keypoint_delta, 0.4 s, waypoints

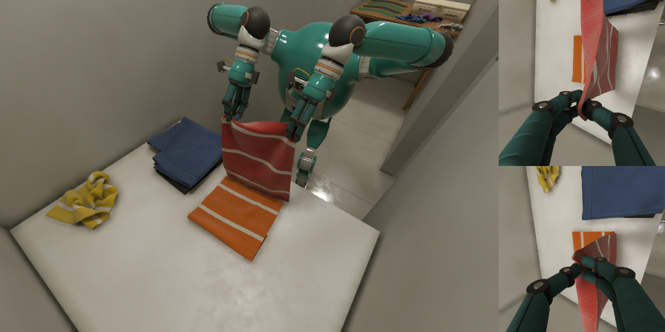R -44 398 527, -27 86 -43, 45 51 73, 0, tips 0 -8 146, 12 7 146, -12 8 146. L 123 380 434, -36 86 -36, 45 50 74, 0, tips 0 4 146, 12 -5 147, -12 -3 146. Base. Camera 1490, 2 76 65, 100 -2 0

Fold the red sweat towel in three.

R486520479499501499499501499t500529482i500479489m500479489 L486520478501499499501499499t500472481i500524486m500522487 B500500500
